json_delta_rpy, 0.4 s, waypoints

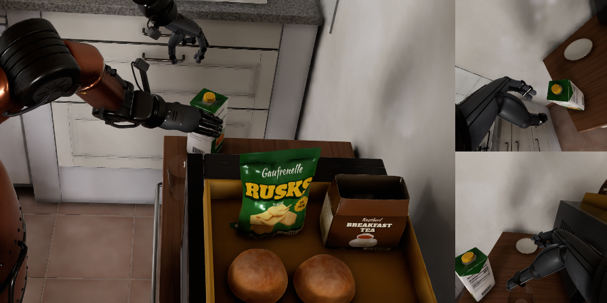R 530 204 1123, 30 64 -71, 93 -35 8, 81, tips 13 -10 103, 18 89 104, 3 90 105, -11 90 102. L 511 383 1147, 0 -1 -100, -96 -29 0, 40, tips 12 -13 105, 20 -65 105, 5 -66 105, -8 -34 56. Camera 463 -847 2019, 10 73 -68, 99 -5 9

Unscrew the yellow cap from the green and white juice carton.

{"right": {"position": {"x": 2.8, "y": 111.0, "z": -98.4}, "rotation": {"roll": 25.4, "pitch": -4.8, "yaw": -11.4}}, "left": {"position": {"x": 52.1, "y": -17.9, "z": -25.6}, "rotation": {"roll": -0.1, "pitch": 0.0, "yaw": 5.3}, "thumb": {"thumb_x": 0.0, "thumb_y": 0.1, "thumb_z": 0.0}, "index": {"index_x": 0.0, "index_y": 0.3, "index_z": 0.0}, "middle": {"middle_x": 0.0, "middle_y": 0.9, "middle_z": -0.5}, "ring": {"ring_x": 0.8, "ring_y": 0.0, "ring_z": -0.4}}}
